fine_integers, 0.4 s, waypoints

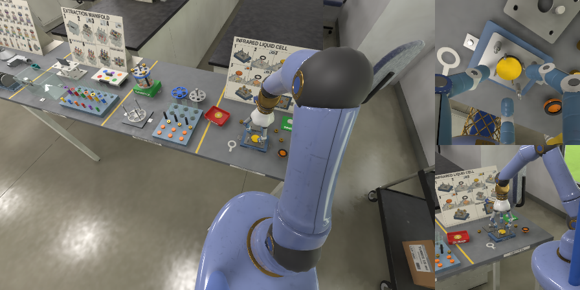R 488 73 76, 0 1 -100, -14 -99 -1, 51, tips 0 -33 146, 29 17 146, -29 16 147. Base. Camera 7 164 702, 52 10 -85, 18 -98 0
48768,7339,7580,-31263,2171,34,5052,0,-3290,14638,2929,1690,14644,-2868,1645,14652,0,0,0

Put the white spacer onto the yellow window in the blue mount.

46755,10227,8135,-31061,4352,189,3348,0,-2190,14638,2015,1178,14644,-1868,1145,14652,25,13,0
